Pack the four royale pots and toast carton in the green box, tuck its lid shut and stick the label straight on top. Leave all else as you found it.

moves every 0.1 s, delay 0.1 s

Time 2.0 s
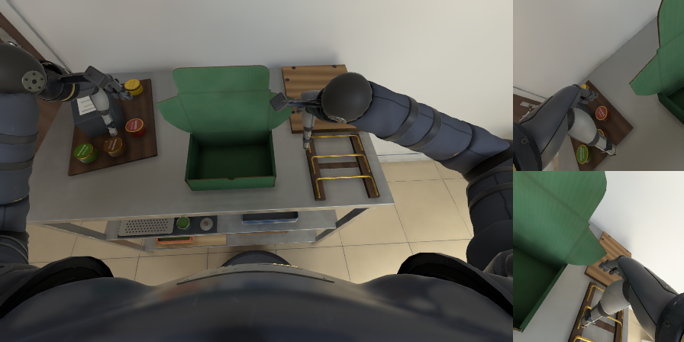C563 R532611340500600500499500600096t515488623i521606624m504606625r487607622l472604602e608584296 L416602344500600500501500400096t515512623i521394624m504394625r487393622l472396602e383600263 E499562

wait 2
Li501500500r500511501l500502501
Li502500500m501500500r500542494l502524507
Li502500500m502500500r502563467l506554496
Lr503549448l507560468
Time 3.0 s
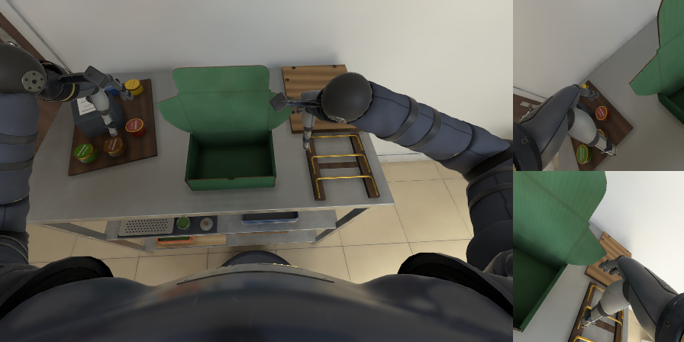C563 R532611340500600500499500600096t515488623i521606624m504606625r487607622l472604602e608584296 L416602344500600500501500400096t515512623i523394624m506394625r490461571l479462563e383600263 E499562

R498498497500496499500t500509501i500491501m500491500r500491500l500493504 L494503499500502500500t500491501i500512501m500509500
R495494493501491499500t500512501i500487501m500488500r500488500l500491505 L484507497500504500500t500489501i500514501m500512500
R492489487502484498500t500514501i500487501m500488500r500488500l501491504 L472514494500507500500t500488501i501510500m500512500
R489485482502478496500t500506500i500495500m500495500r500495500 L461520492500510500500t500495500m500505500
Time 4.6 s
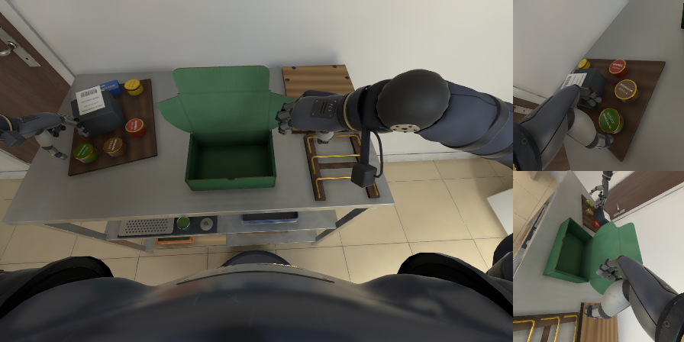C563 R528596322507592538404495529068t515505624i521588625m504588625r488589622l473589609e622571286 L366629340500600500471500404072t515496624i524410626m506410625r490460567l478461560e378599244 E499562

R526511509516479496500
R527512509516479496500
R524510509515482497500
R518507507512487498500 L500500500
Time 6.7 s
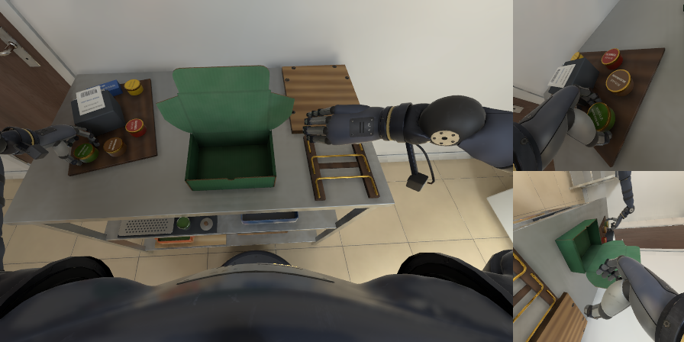C563 R543602329491574566401500486068t515505624i521588625m504588625r488589622l472591609e637561259 L366642340500600500471500404061t515490625i524414626m506415625r490460566l479461559e381603244 E499562

Lt500501500i500511500m500507500
Lt500499500i500499500m500500499
Lt500488499i500501499m500503499r500500499l500500499
Lt501475497i499507499m500509498r500500497l500500497
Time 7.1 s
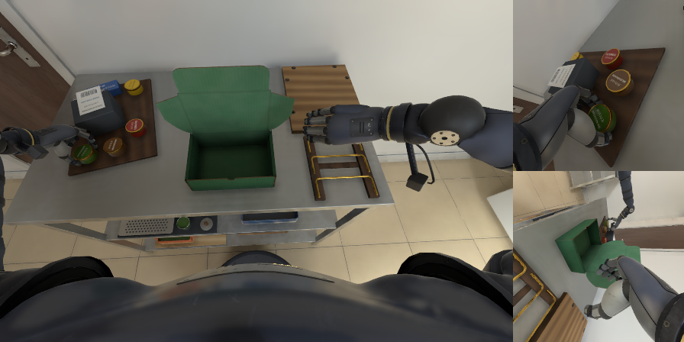C563 R543602329491574566401500486068t515505624i521588625m504588625r488589622l472591609e637561259 L366642340500600500471500404055t515490625i524421626m506421625r490460566l479461560e381603244 E499562

Lt502467493i499514498m500515496l501500497
Lt502470493i499514498m500516496r500500497
Lt502468492i498517497m500519495r500500497l501499498
Lr500500497l501500498
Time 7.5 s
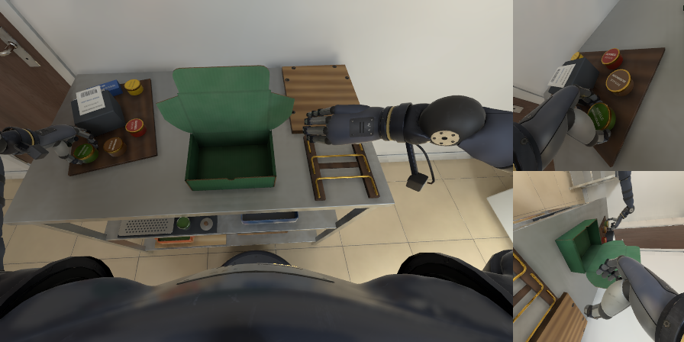C563 R543602329491574566401500486068t515505624i521588625m504588625r488589622l472591609e637561259 L366642340500600500471500404048t515485624i524422625m506422625r490460563l479461556e381603244 E499562

Lt502470493i498516497m499518495r500500497l500500498
Lt502471493i499514497m499517495r500500497l500500498
Lt502474494i499513498m500515496l500500498
L500499500t502476495i499512498m500514496r500499498l500499498
L500493500t501477496i498511499m500513497
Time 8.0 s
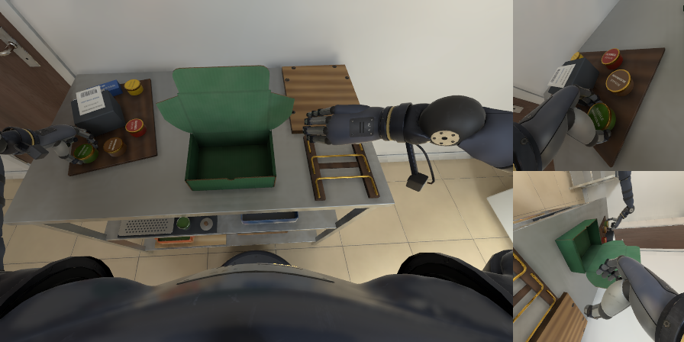C563 R543602329491574566401500486068t515505624i521588625m504588625r488589622l472591609e637561259 L366642340500600500471500404048t515486624i524422625m506422625r490460559l479460553e381603244 E499562

L500484499t501477496r500499498l500499499
L502471499t501478496r499499499l500499499
L508462498500501500500i499510498
L524461495500503500500
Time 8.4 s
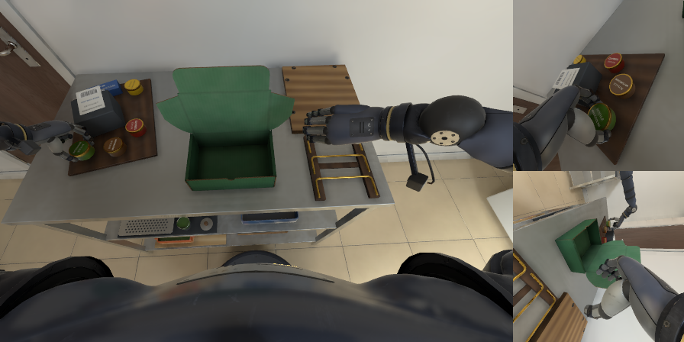C563 R543602329491574566401500486068t515505624i521588625m504588625r488589622l472591609e637561259 L367635340500600500471500404049t515486624i523422626m506422625r490459557l478459552e380601244 E499562

L540466491500505500500t501477496i499511498r500498499
L551478488500507500500t501476495m500514496
L556488487499509499500t501475495i499512498
L558494487499510499500
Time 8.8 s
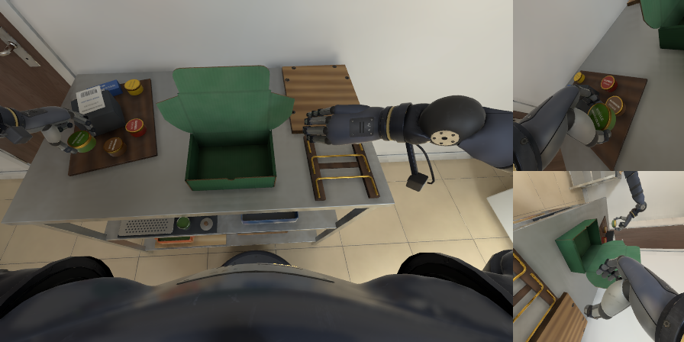C563 R543602329491574566401500486068t515505624i521588625m504588625r488589622l472591609e637561259 L382621337499600501464500407049t515486624i524422625m506422625r490457556l478459551e378599241 E499562

L558497487500510499500t501474495e508510499
L558498487500510499500e508511502
L559498488500510500500e506508506
L559498490500509500500e507507511
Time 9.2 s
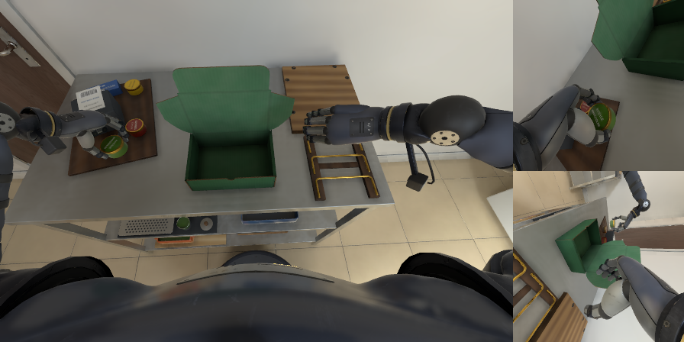C563 R543602329491574566401500486068t515505624i521588625m504588625r488589622l472591609e637561259 L408619331500600500450500413049t515486624i524422625m506422625r490457556l478459551e381603240 E499562

L559498493500507499500e510509518
L559498497500504499500e514513525
L559498501e520516531
L559499504e527517536
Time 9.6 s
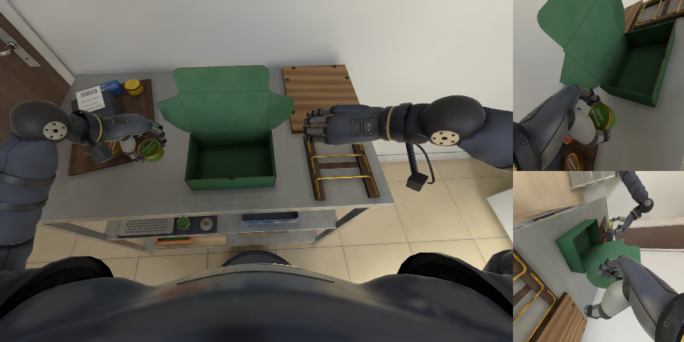C563 R543602329491574566401500486068t515505624i521588625m504588625r488589622l472591609e637561259 L435618327499600500442500419049t515486624i524422625m506422625r490457556l478459551e385607248 E499562

L559499505500499499500e533518538
R500500500 L559499506500498499500e538517538
L559499506e543515536
L559499506500498500500
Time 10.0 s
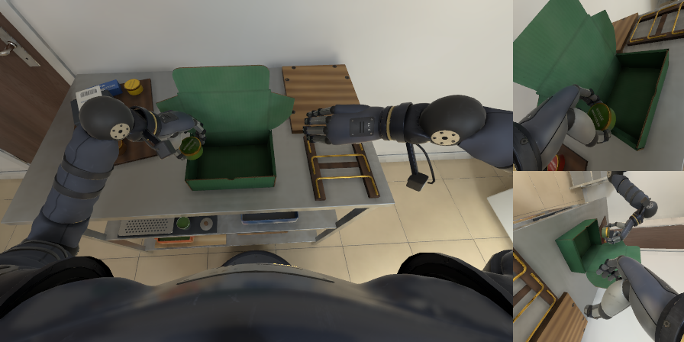C563 R543602329491574566401500486068t515505624i521588625m504588625r488589622l472591609e637561259 L461618329500600500443500418049t515486624i524422625m506422625r490457556l478459551e399615265 E499562

L558499505
L555502505500499500500
L550506505501499499500
L536508504501499499500
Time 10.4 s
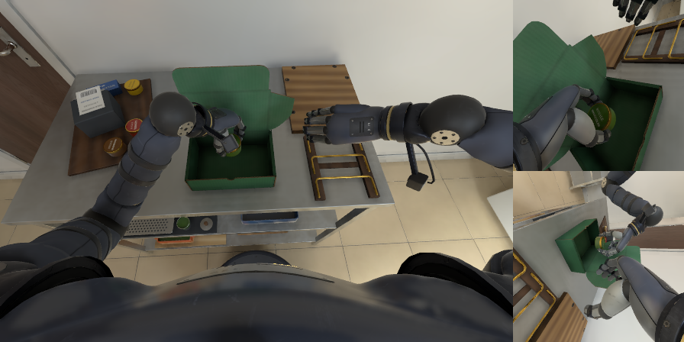C563 R543602329491574566401500486068t515505624i521588625m504588625r488589622l472591609e637561259 L487619332499600499445499417049t515486624i524422625m506422625r490457556l478459551e420619278 E499562

L522508503
L510505502
hold
hold
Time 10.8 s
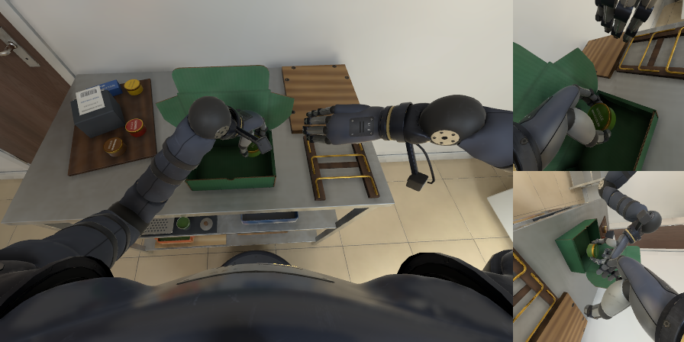C563 R543602329491574566401500486068t515505624i521588625m504588625r488589622l472591609e637561259 L498622334500600500446500416049t515486624i524422625m506422625r490457556l478459551e428620281 E499562

hold
L500508500
L499518500
L499529500
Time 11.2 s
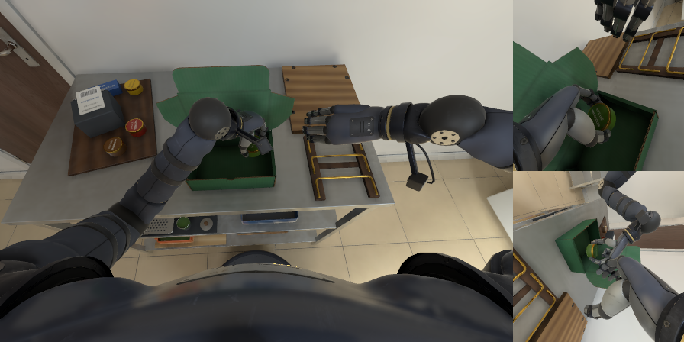C563 R543602329491574566401500486068t515505624i521588625m504588625r488589622l472591609e637561259 L498623334500600500446500416049t515486624i524422625m506422625r490457556l478459551e428620280 E499562

L499535500
L500535499
L500530499
L500520500
